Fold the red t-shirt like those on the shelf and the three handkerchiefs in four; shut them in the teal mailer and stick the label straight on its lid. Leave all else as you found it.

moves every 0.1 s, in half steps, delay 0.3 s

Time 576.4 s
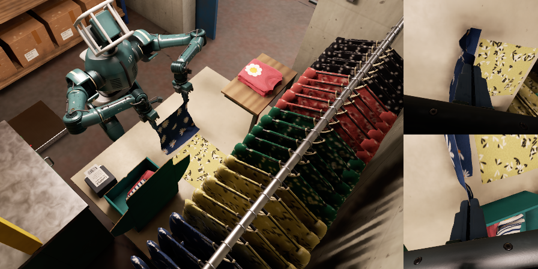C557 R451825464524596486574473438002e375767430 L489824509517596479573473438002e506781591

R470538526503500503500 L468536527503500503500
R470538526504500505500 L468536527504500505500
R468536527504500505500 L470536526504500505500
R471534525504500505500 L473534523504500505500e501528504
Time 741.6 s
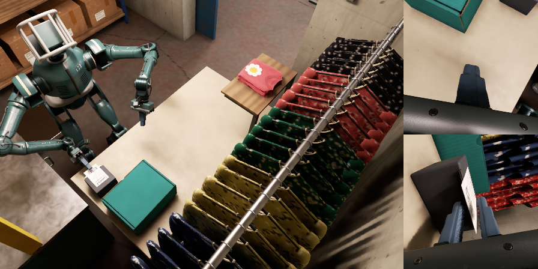C557 R370858417573505432504400497021e272816426 L436820465495585448409518537000e439789568

hold
R500500500500500500492
R500500500500500500495
R500500500500500500496
R500500500500500500497
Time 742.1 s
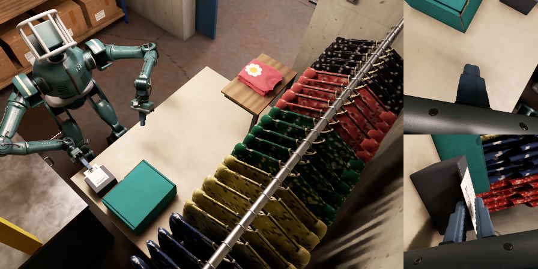C557 R370858417573505432504400496010e272816426 L436820465495585448409518537000e439789568

hold
hold
hold
hold
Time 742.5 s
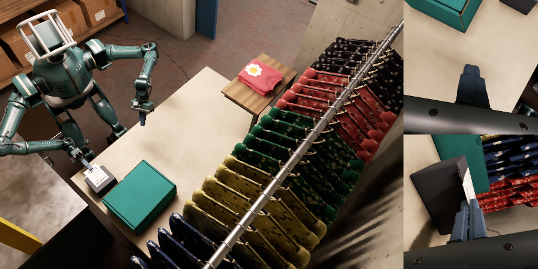C557 R370858417573505432504400496000e272816426 L436820465495585448409518537000e439789568

hold
hold
hold
hold
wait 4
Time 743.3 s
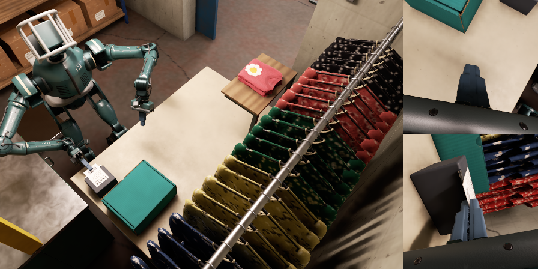C557 R370858417573505432504400496000e272816426 L436820465495585448409518537000e439789568

hold
hold
hold
hold
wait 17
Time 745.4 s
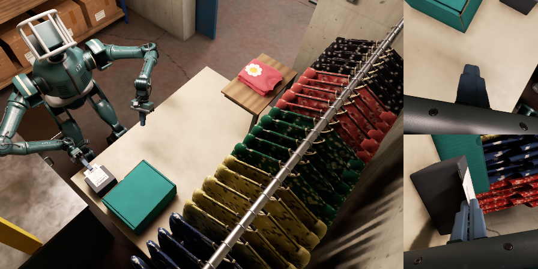C557 R370858417573505432504400496000e272816426 L436820465495585448409518537000e439789568

hold
hold
hold
hold
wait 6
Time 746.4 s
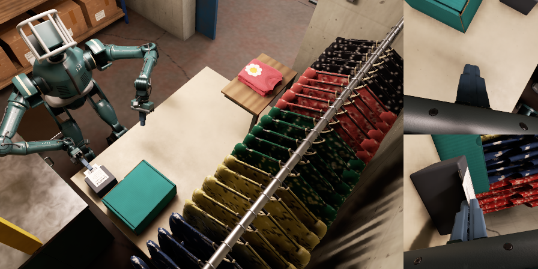C557 R370858417573505432504400496000e272816426 L436820465495585448409518537000e439789568

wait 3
R500498500
R499494501500500500500
R497490503
R496490504
R494488503e499488499
R496488502
R499488501
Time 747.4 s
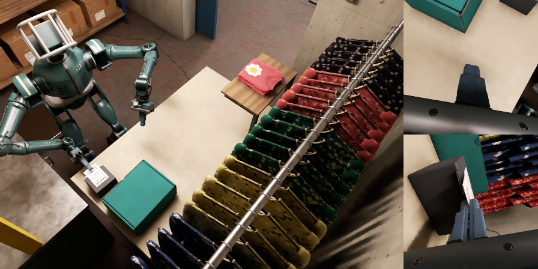C557 R370857417574505432504400496000e271815426 L436820465495585448409518537000e439789568

R499488501
R499488501
R497490503
R497490503
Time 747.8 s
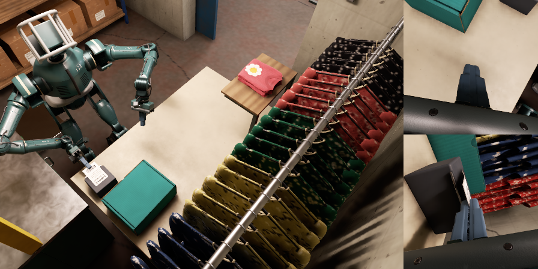C557 R369854418573505432504400496000e271813426 L436820465495585448409518537000e439789568

R497490503
R497490503
R499490501
hold
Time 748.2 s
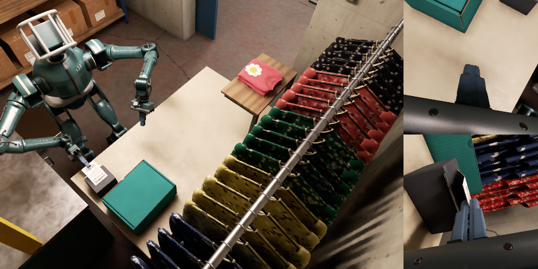C557 R368852418573505432504400496000e270812426 L436820465495585448409518537000e439789568

R499498499
hold
hold
R506480505500500503500
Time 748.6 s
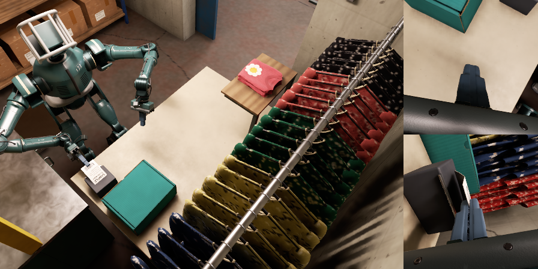C557 R368850419573505432504400496000e269812426 L436820465495585448409518537000e439789568

R512462511502498504500
R516456512502496504500
R517456511503498503500e506472497
R522462512504498504500e517472496
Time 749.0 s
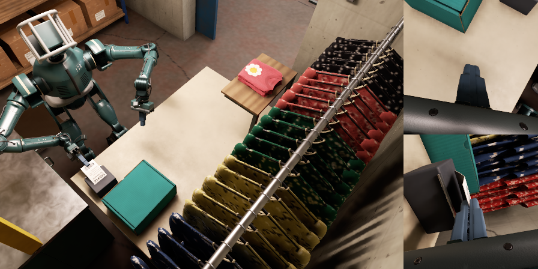C557 R369847419574506432505400496000e269810426 L436820465495585448409518537000e439789568

R529470513503496506500e523474499
R536476514503496506500
R540478515504496504500
R543478515503496503500
